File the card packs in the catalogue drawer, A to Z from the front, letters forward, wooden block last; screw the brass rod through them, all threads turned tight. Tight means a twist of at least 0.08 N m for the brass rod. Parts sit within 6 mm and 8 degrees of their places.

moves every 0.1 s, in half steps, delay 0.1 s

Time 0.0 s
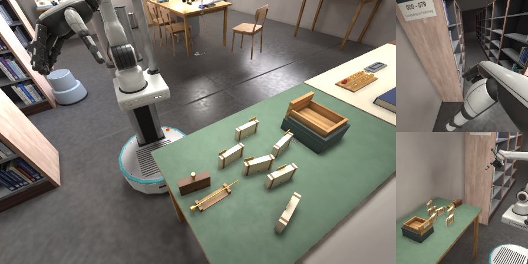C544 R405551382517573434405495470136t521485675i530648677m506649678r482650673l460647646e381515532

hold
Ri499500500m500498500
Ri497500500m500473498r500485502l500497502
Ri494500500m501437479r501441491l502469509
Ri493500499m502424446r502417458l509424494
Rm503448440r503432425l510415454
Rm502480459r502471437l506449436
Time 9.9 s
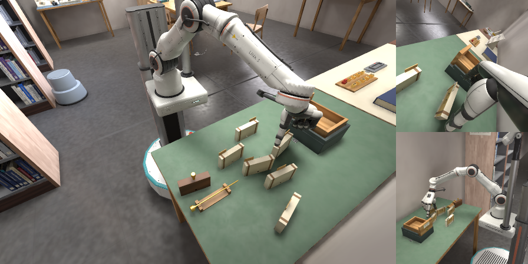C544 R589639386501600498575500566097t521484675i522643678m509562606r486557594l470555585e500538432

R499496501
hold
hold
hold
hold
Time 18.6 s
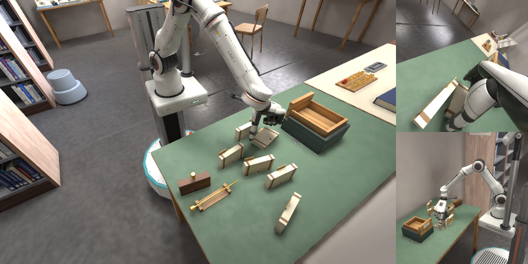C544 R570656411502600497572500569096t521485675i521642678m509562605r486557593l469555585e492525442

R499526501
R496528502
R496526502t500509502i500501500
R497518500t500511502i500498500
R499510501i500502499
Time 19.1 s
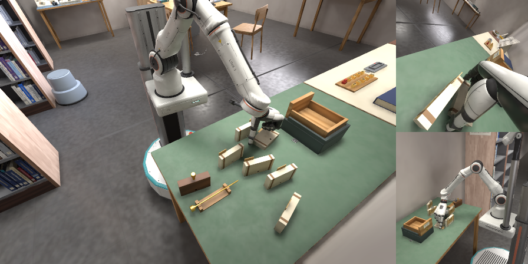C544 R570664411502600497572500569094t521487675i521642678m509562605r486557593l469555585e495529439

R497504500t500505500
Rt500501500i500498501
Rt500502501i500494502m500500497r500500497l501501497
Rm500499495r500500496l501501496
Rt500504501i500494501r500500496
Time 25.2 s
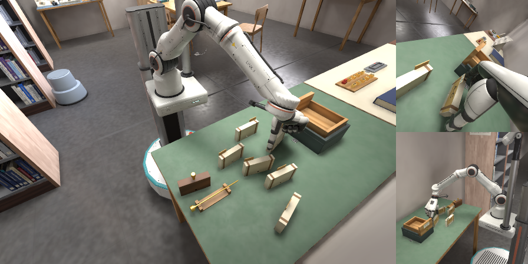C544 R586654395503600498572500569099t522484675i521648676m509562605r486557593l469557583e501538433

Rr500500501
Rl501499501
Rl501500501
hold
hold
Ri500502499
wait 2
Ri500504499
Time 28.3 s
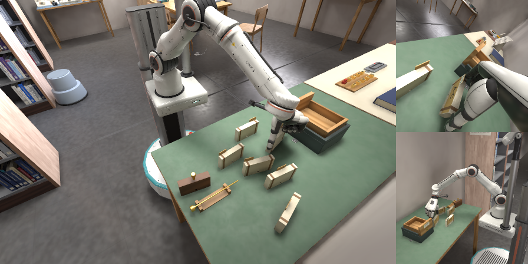C544 R585654395502600498572500570096t522486676i522646677m509562606r486557594l470556585e501537433

R490494505501498501500i500495501
Rt500506500i500501499
Rt500508502i500499500m500500499r500500499l500500499
Rt500515503i500494502m500500495r500500496l500500496
Rt500520504i500487503l501500496
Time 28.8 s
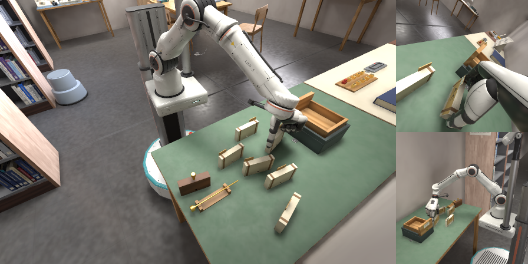C544 R584653396502600499571500570088t522492676i521640679m509562605r486557593l470556584e500537433

Rt500519503m500500495r500500496l501501496
Rt501517502i500485503m500500496r500500496l501501496
Rm500500496r500500496
Rm500500496r500501496l500501497
Rt501517502m501500496r500501496l500501497
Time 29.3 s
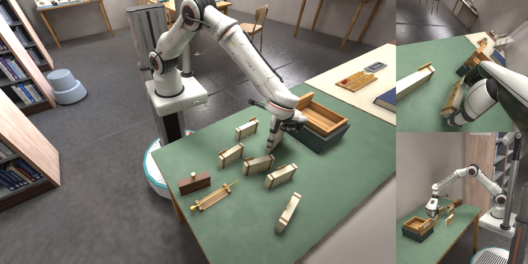C544 R584653396501600498571500570084t521495677i521639679m509562596r486557586l470557577e500537433

Rm501500496r499501496l500501497
R499494501m500500496r499501496l500501497
R499480501
R499464501m500501497r500502498l500501498
R497446500
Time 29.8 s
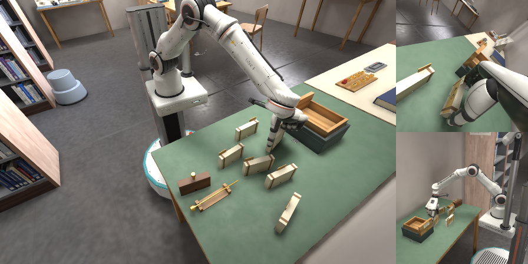C544 R584650396502600498571500570084t522496677i521639679m509562590r486558580l469559573e499535434

R496436502
R499428501m500501499r499502499
R502430504
R510428510500502500500
R523426519500504500500
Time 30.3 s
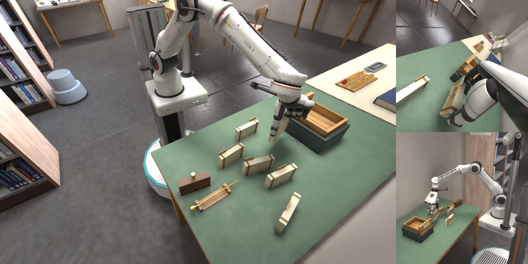C544 R585634396502600498571500570085t522496677i521639679m509564589r485561579l469559572e496531437

R539436534501506501500
R554448545501510501500
R567460554500514500500
R571464558499514499500
R569466558499514499500
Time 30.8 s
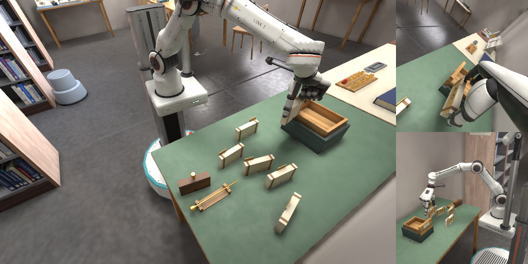C544 R599620407501600498578501563085t522496677i521639679m509564589r485561579l469559572e498527444

R571464558500514497500
R571466558500514497500
R567470554500514497500
R557472547500512497500
R542478537499508499500
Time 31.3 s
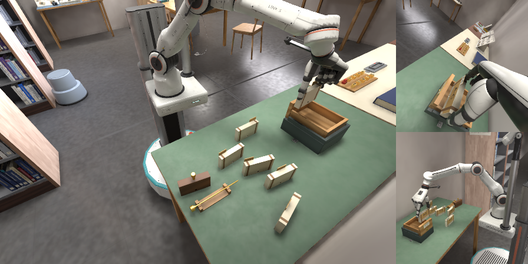C544 R619611423500600498585501552085t522496677i521639679m509564589r485561579l469559572e504528451

R528486523499506499500
R515490514500504497500
R504492507
hold
hold
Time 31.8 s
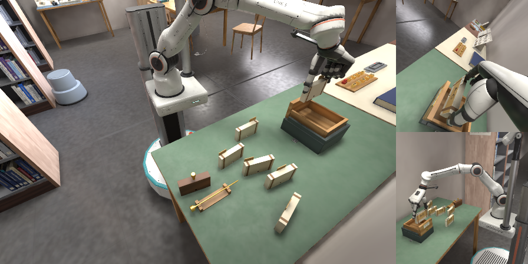C544 R625609427501600498587501549085t522496677i521639679m509564589r485561579l469559572e507529454

hold
R493504499503500497500
R489514498505500494500
R484526496508498491500
R484534496510498490500
R486536498510498493500
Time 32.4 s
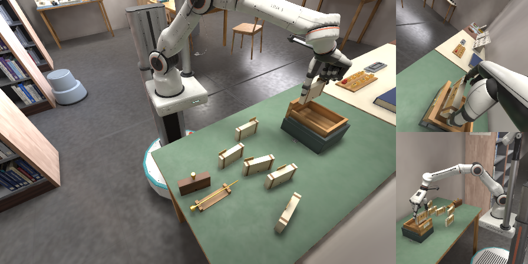C544 R624612427505600501587495549085t522496677i521639679m509564589r485561579l469559572e505529453

R492532500
R494528500501500499500
R494524500
R490514496
R488506495
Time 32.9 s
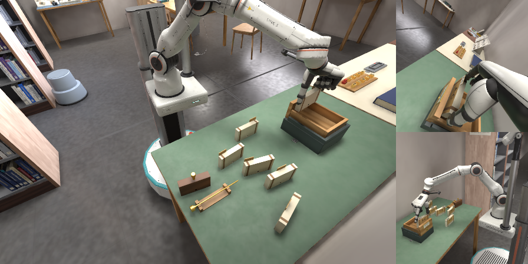C544 R622622427508600505586490550085t522496677i521639679m509564589r485561579l469559572e505530451

R493508499
R499518504497500503500
R503524508496500507500
R503524511495500509500
R502524513493500507500
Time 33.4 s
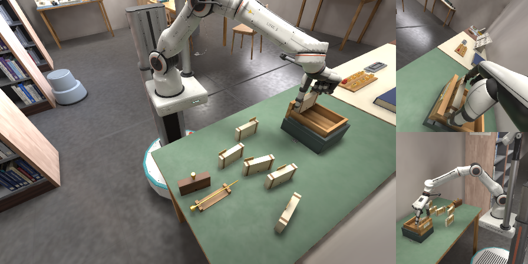C544 R622627427505600504587494550084t522496677i521640679m509564589r485561579l469559572e508531451

R501520514493500507500
R500518511493500504500
R500514506496500502500
R496508504
R496502502
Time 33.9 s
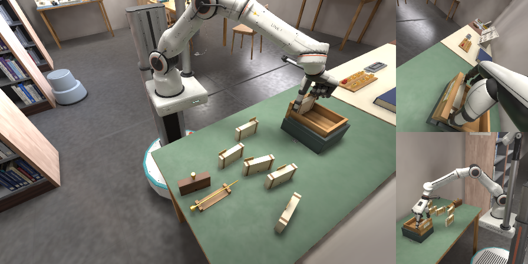C544 R622633429500600499587500550084t521496677i521640679m509564589r485561579l469559572e510533452

R497500503499500499500
hold
hold
R496498502
Rt501512501i500489502
Rt500504501i500496501
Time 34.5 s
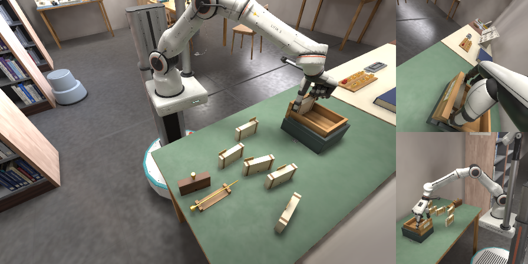C544 R622634429501600499587500550084t521496677i521640679m509564589r485561579l469559572e509533452

Rt500499500i500501500
Rt500499500i500501500
Rt500499500i500501500
Rt500498501i500501500
Rt500498500i500502499
Rt500499500i500502499
Rt501500500
Ri500500501r501500500l499500500
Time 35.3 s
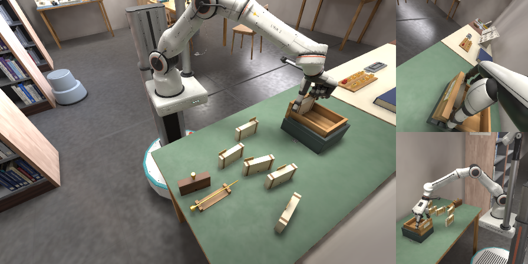C544 R622634429500600499587500550093t521490677i521644677m509564589r485561579l469559572e509532452

hold
Rt500498499m500499505r501498503l500499502
Rt500498500i501502500m500498507r500497504
hold
Ri500504499r499499503l501500502
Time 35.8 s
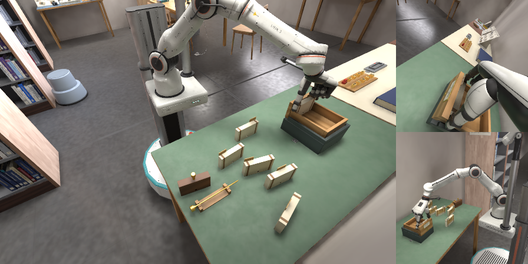C544 R622634429501600499587500550093t521488676i521642678m509563593r487559582l468558574e509532452

Rm500500503r499499503
Rl501500502
Rr500501502l500500502
Rt500499500m500500503r500500503l500499502
Rt500499500m500500505r500501505l502497505
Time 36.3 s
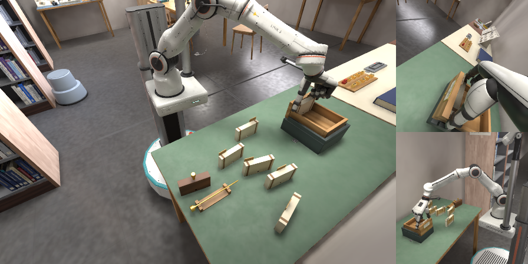C544 R622634429501600499587500550094t521488676i521644678m509562598r486557586l469558576e509532452

Rt500499500m500500506l502497505
Rr500500503l501499505
Rr500500503
R499496501i500502499m499500501r500499502l500500502
R499482501
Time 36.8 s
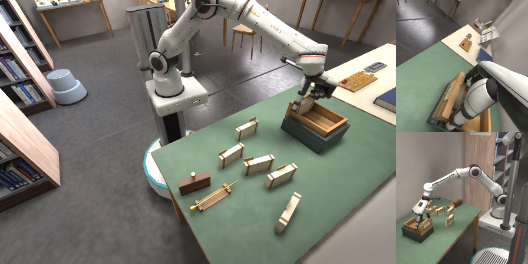C544 R622634429501600499587500550095t521487676i521644678m509562604r486558592l470556583e509532452

R497464500m500500501
R496444499
R493436493t500499500i500506498
R479448472494502497500t500498499i500507498
R463472446491502495500i500507498
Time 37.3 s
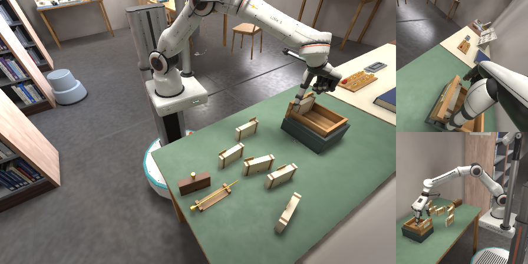C544 R622623428501600498587500550094t521486676i521641678m509562605r486557593l470555584e507530453

R451496427488502492500t500499500
R448514421487504493500
R446522420486504492500
R445522419486502492500
R445522419484502494500
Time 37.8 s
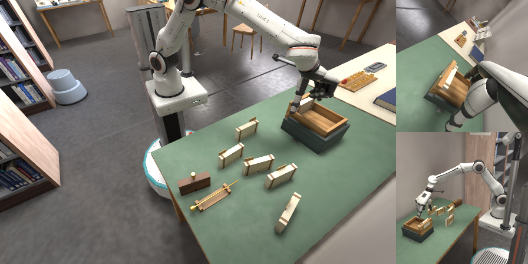C544 R610623409508599487588499548099t521485675i521648676m509562605r486557593l470555584e498524451

R446522417484504494500
R445522419484504494500
R446522420484504494500
R445522419484504494500
R445522419486504492500
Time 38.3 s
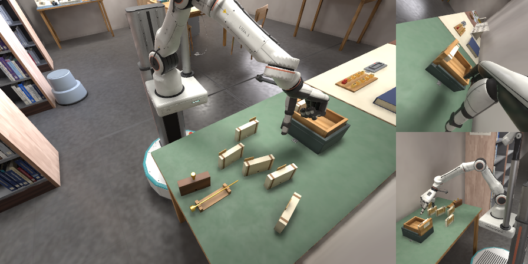C544 R596630385514595474589499545099t521484675i521648676m509562605r486557593l470555584e491523446

R446522420486504492500
R446524417484504494500
R447524418484502494500
R449522423486504492500
R454518432487504493500
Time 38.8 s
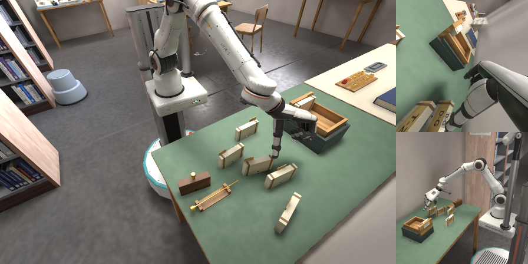C544 R582636362520590461590499543099t521484675i521648676m509562605r486557593l470555584e486524438

R463514446488502495500
R476508467491502497500
R487504482
R493500493
hold
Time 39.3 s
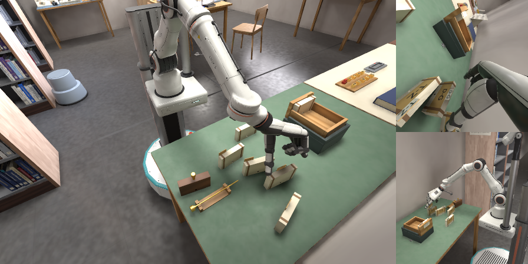C544 R574640349523586453591498541099t521484675i521648676m509562605r486557593l470555584e484527433

R499498501499500499500
hold
hold
R494510500
R493526499500502500500
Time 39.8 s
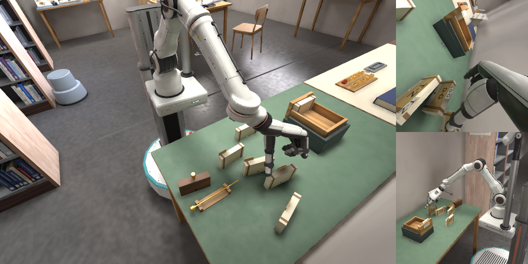C544 R574640348523585453591498541099t521484675i521648676m509562605r486557593l470555584e484527433

R493538499
R494540500
R494538500
R496532502t500505501i500497501
R499522501t500507501i500495501
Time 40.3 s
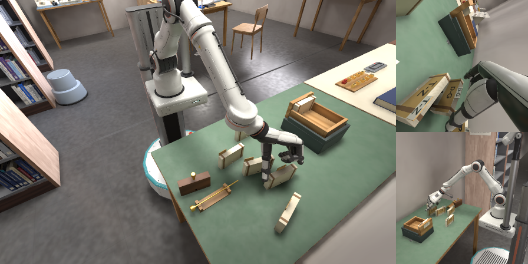C544 R573650348522585453592498540099t521484675i521648676m509562605r486557593l470555584e486530430

R499512501t500508501i500496501
R499502501t500503501i500496501
Ri500495501
R499500501t501506503i500488503m500500497r500501498l501501498
Rt500513503i500483503m500499495r500500496l501501496
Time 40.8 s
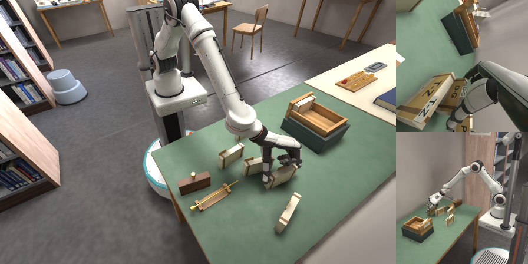C544 R573653348522585453592498540091t521490676i521643678m509562605r486557593l470555584e486531429

Rt500516503i500482503r500500496
Ri501484503m500500495r500500496l501501496
Rt502516504m500500495r500500496l501501497
Rm500500496r500501496l500501497
Rt500512502m500500496r500501496l500501497
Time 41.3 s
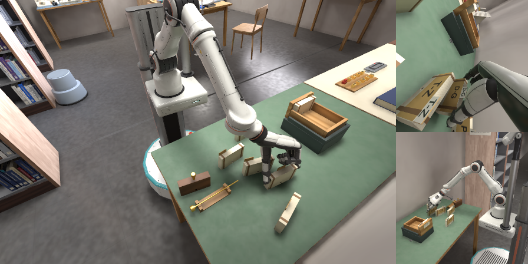C544 R573653348523585453592498540085t521494678i521639679m509561598r486557587l470557578e487532428

Rt499512502i501484503m500500496r500501496l500501497
R497496500m500500496r500501496l500501497
R497480500m500501496l500501497
R497462500r499501497
R499440501
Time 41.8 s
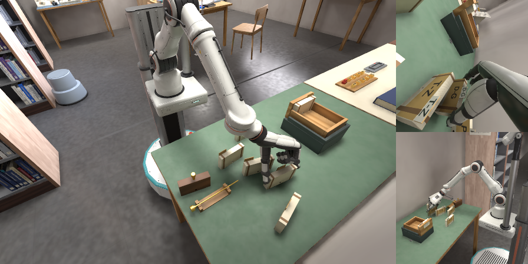C544 R573652348523585453592498540085t522493678i522637679m509562591r486559581l469559573e486531429

R502432507i500486502m500502499r499502499
R514426524
R526434543
R540448562500498500500
R550462579500496500500
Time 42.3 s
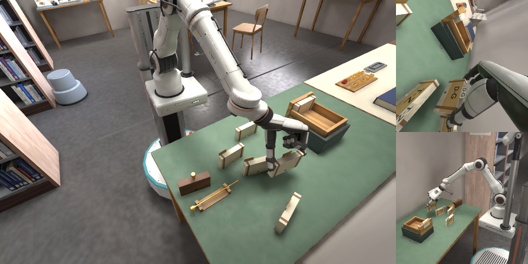C544 R576635352523585453592498540086t521493677i522637679m509564589r485560580l469559572e483523437

R554470583500494500500
R554468586501494501500
R553468584
R553466584501496499500
R553468584501494499500
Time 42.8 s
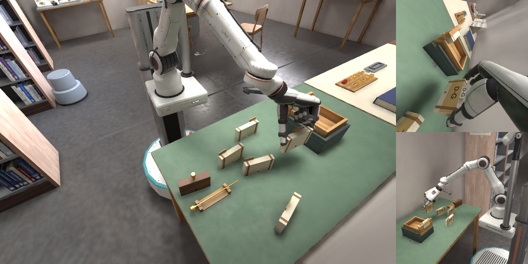C544 R591626374524585454590499544086t521493677i522637679m509564589r485560580l469559572e485518449

R554468583501494499500
R554468583501494499500
R553466584501494499500
R554466586
R553468584500496500500
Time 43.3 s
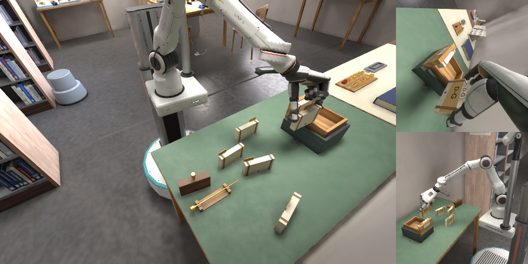C544 R607618397526586455588498548086t521493677i522637679m509564589r485560580l469559572e486516458

R551468583499494499500
R551468580500494497500
R544472571
R535476557501496499500
R521484536
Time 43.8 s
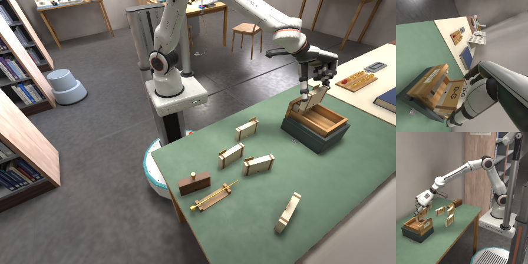C544 R622611419527585456586499551086t521493677i522637679m509564589r485560580l469559572e490516465

R512488522
R503494508
R499496504
hold
hold
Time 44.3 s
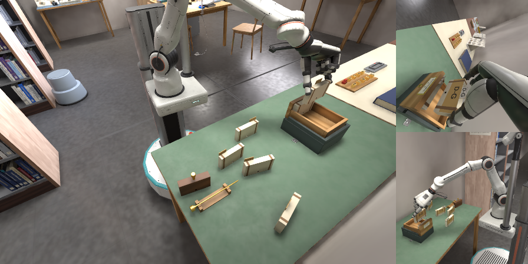C544 R625609425528586456585498552086t521493677i522637679m509564589r485560580l469559572e491516466

R496504499503500497500
R494514497504500493500
R491526495508500488500
R490532493509500487500
R491534492507500490500
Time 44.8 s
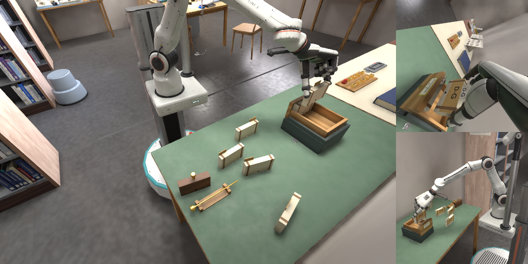C544 R625612425532586460585492552086t521493677i522637679m509564589r485560580l469559572e490516465

R493532496503500494500
R496528499
R496524499
R491516497
R487510496
